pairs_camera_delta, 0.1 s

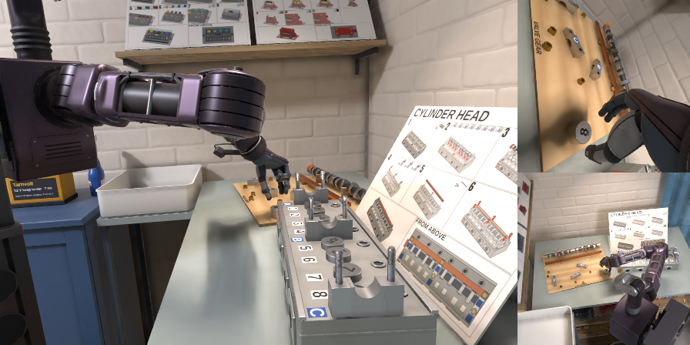R 44 50 829, 25 97 3, 65 -19 73, 44, tips 12 11 104, 20 68 105, 5 67 105, -9 34 55, -18 33 50. Base. Camera 294, -5 -98 -21

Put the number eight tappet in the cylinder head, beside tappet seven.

position x=-1 y=+4 z=+1 thumb thumb_x=+0 thumb_y=+0 thumb_z=+0 index index_x=+0 index_y=+0 index_z=+0 middle middle_x=+0 middle_y=+0 middle_z=+0 ring ring_x=+0 ring_y=+0 ring_z=+0 little little_x=+0 little_y=+0 little_z=+0
